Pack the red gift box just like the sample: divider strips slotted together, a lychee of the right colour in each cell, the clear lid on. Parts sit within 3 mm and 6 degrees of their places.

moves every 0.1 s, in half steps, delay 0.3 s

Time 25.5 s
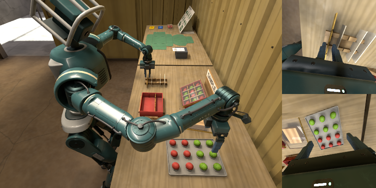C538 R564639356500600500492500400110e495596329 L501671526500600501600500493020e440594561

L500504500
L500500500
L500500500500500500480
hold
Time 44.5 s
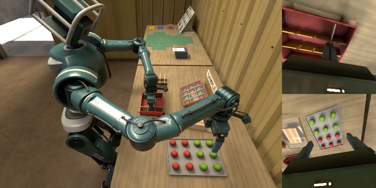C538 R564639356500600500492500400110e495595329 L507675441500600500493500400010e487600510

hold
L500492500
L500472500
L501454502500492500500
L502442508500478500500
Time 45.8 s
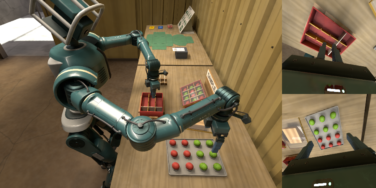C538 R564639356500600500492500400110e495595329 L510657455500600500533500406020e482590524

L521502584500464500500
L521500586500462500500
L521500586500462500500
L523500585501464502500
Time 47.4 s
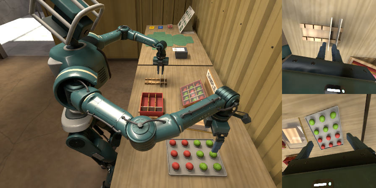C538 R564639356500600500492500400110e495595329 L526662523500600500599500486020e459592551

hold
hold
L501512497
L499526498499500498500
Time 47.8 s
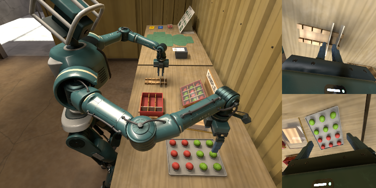C538 R564639356500600500492500400110e495595329 L527665524500600500600500492020e459594551

L499534498
L498536501
L500532500
L500528500
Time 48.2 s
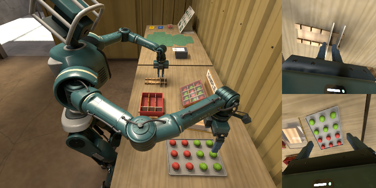C538 R564639356500600500492500400110e495595329 L527670524501600500600499492020e459596551

L500516500
hold
hold
L500500500500500500480
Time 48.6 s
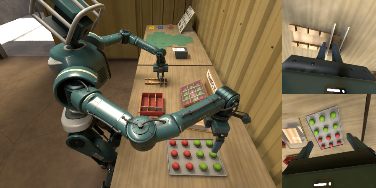C538 R564639356500600500492500400110e495595329 L527676524501600500600499492020e460598550

hold
hold
hold
hold
hold
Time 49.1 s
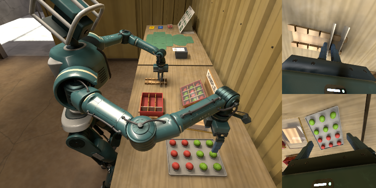C538 R564639356500600500492500400110e495595329 L527676524501600500600499492005e460598550

L500480500
L500458500
L499446496500510500500
L499444492500522500500
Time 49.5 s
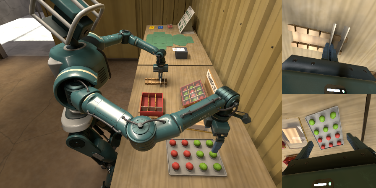C538 R564639356500600500492500400110e495595329 L527675524501600500600499492002e460598550

L496448482500532500500e499474503
L493454473499536503500e502474499
L489466459499538503500
L485478448498538501500
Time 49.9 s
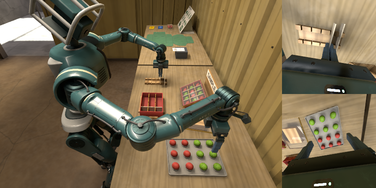C538 R564639356500600500492500400110e495595329 L527664523501600500598499482002e459592551

L482490438498536501500
L482496432498536501500
L481498428500538500500
L481500426501538502500
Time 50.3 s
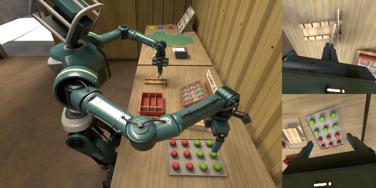C538 R564639356500600500492500400110e495595329 L524657513500600499589499455002e460590550

L479500427499536503500
L478500425498536501500
L481500426498538501500
L481500426498538501500e532496469
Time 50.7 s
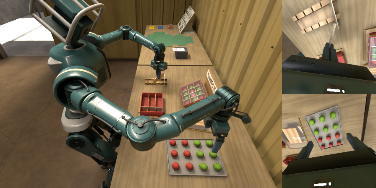C538 R564639356500600500492500400110e495595329 L520657498499600499573500432002e465590546

L479500427499536503500
L479500427498536501500
L479500427498538501500
L481500428498538501500
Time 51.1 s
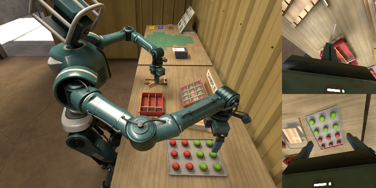C538 R564639356500600500492500400110e495594329 L516657482498600499552500415002e472590540

L481500428501536502500
L481502428501536502500
L481506435498538501500
L485512446498536501500
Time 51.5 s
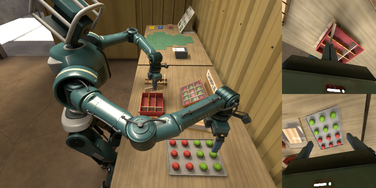C538 R564639356500600500492500400110e495595329 L511657466497600499526500403002e479591530

L490516463500528500500
L494520481500520500500
L498514492
hold
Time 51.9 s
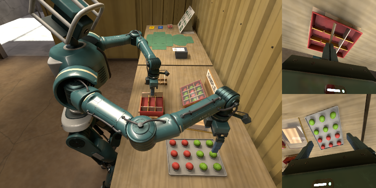C538 R564639356500600500492500400110e495595329 L508659453496600500500500400002e483592521

L500500500500500500500
hold
L500500500
L502500499501500502500
L502502499
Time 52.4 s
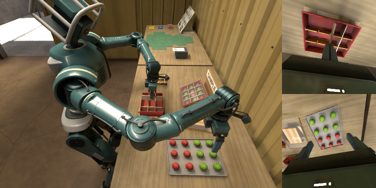C538 R564639356500600500492500400110e495595329 L507661452496600500493500400002e484593521

L502504499501500504500
hold
L500506500501500502500
L500510500501500502500
L503510501
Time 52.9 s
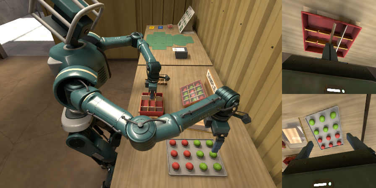C538 R564639356500600500492500400110e495595329 L508662452493600501493500400002e484594520

L504510501
L502508499
L502508499499500498500
L500506500499500496500
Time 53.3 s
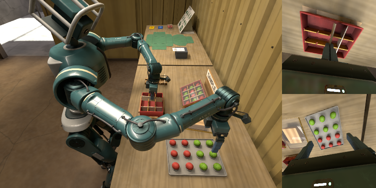C538 R564639356500600500492500400110e495595329 L508664452492600501493500400002e484595519

L500506500501500496500
L500504500501500496500
L500504500
L498504501499500496500
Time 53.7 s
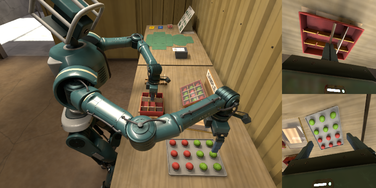C538 R564639356500600500492500400110e495595329 L508665452494600501493500400002e484596519

L498504501499500496500
L498502501499500496500
L500504500
L498504501501500496500
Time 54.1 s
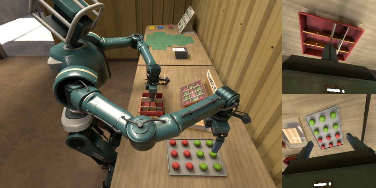C538 R564639356500600500492500400110e495595329 L508666452497600501493500400002e484596520

L498506501
L500506500
L500510500
L500512500
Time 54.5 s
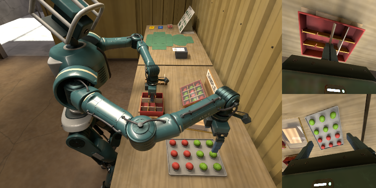C538 R564639356500600500492500400110e495595329 L508667452500600501493501400002e484596520

L500512500
L500510500
L499510498
L500510500
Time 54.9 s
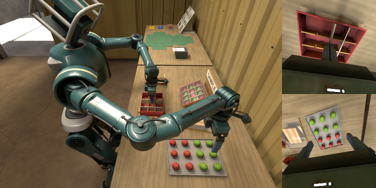C538 R564639356500600500492500400110e495595329 L508669452500600501493501400002e484597520

L500510500
L500512500
L500512500
L500510500
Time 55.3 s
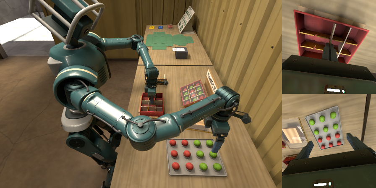C538 R564639356500600500492500400110e495595329 L508671452500600501493501400002e484598520

L500510500
L500512500
L500510500e502496499
L498506501e502494499
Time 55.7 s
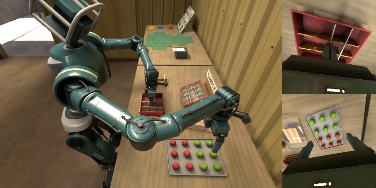C538 R564639356500600500492500400110e495595329 L508674452500600501493501400002e484600519

L500500500e498506501
hold
hold
hold
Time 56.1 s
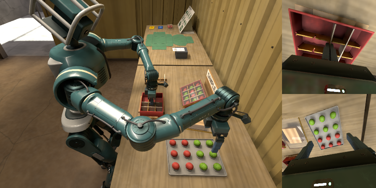C538 R564639356500600500492500400110e495595329 L508675452500600501493501400002e484600519

hold
hold
L500500500500500500518
hold
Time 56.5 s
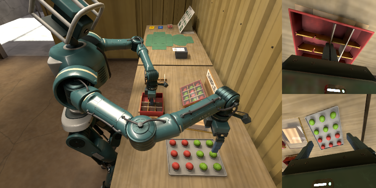C538 R564639356500600500492500400110e495594329 L508675452500600501493501400002e484600519

hold
hold
L500494500
L500476500
L501458502500494500500
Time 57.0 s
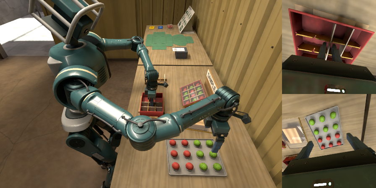C538 R564639356500600500492500400110e495594329 L508675452500600501493501400020e484600519

L502448506500482500500
L506444513500470500500
L509450522500464500500
L515460535500464500500
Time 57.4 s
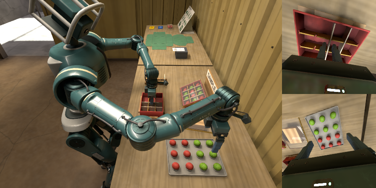C538 R564639356500600500492500400110e495594329 L508669452500600501497501400020e483596521

L518474549500464500500
L523484560500464500500
L526494567500464500500
L528498573500464500500
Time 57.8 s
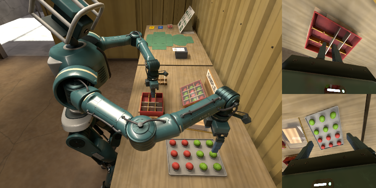C538 R564639356500600500492500400110e495594329 L510659458500600500522500402020e481592527

L530500574500462500500
L530502572500464500500
L528502573500464500500
L528500575500464500500
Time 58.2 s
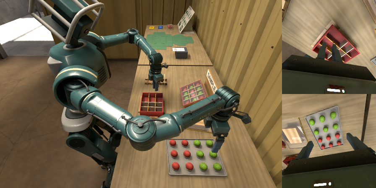C538 R564639356500600500492500400110e495594329 L516657473500600500548500412020e475591536

L530500574500464500500
L530500574500462500500
L530502574502462499500e483492518
L528502573502464499500
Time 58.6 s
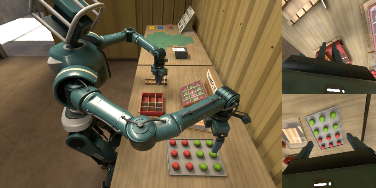C538 R564639356500600500492500400110e495594329 L522657489500600499570499428020e469592542

L530500574500464500500
L530500572500464500500
L528502573502464499500
L525508565502464499500
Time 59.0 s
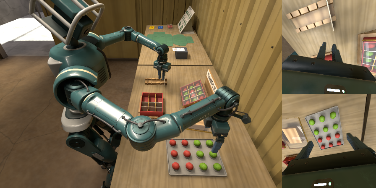C538 R564639356500600500492500400110e495595329 L528658504500600500587500450020e466591546

L521520552500464500500
L517530539500468500500
L509534522502474499500
L503528510502482499500
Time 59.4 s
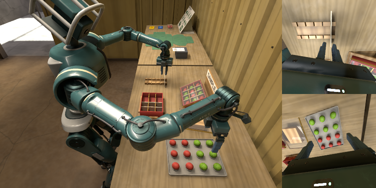C538 R564639356500600500492500400110e495595329 L534659519500600500597500475020e465593546

L501516502
hold
hold
L498512501
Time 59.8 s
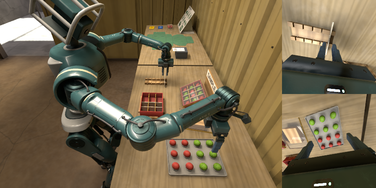C538 R564639356500600500492500400110e495595329 L535665523500600500600500492020e465595546

L498526501
L498536501
L499536498
L499534498
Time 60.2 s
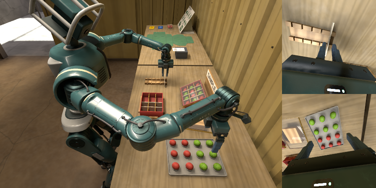C538 R564639356500600500492500400110e495595329 L535668523500600500600500492020e465596546

L500528500
L500516500
hold
hold
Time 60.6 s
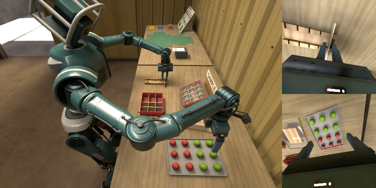C538 R564639356500600500492500400110e495595329 L535675523500600500600500492020e466600544

L500500500498498501480
hold
L500500500500500500500
hold
hold
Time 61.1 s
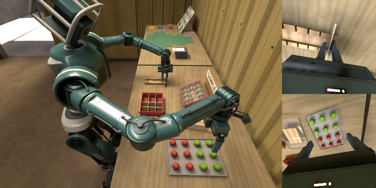C538 R564639356500600500492500400110e495595329 L535676523500600500600500493012e466600544

hold
L500480500
L500458500500502500500
L499448498500512500500
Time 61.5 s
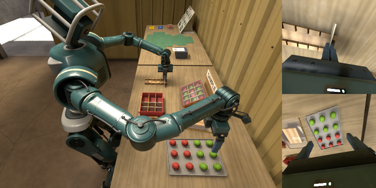C538 R564639356500600500492500400110e495595329 L535676523500600500600500493002e466600544

L496448495500522500500
L494452487498530501500
L491458480498534501500
L488466468498538501500
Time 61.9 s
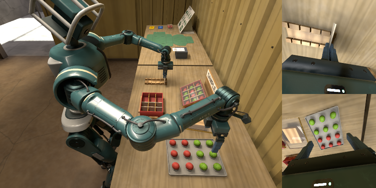C538 R564639356500600500492500400110e495595329 L535667523500600500599500487002e465596546

L481476460499538503500
L478486450499538503500e505486496
L475492443500536500500
L472498440500536500500
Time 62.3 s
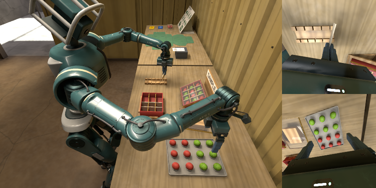C538 R564639356500600500492500400110e495595329 L532659517500600499592500461002e464593547

L472500438498538501500
L472500438499538503500
L471500436499538503500
L472500438499536503500
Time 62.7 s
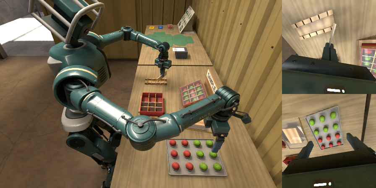C538 R564639356500600500492500400110e495594329 L527657505499600499578500438002e466591546

L472500438498536501500
L472500438498536501500
L472500438498538501500
L472500438499538503500
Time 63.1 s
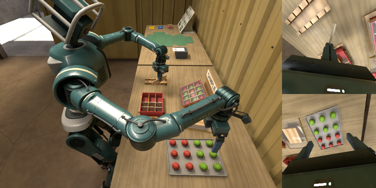C538 R564639356500600500492500400110e495594329 L521657492498600499558500418002e469591543

L472500438501536502500
L472500440500536500500
L473502442498538501500
L474506445499536503500
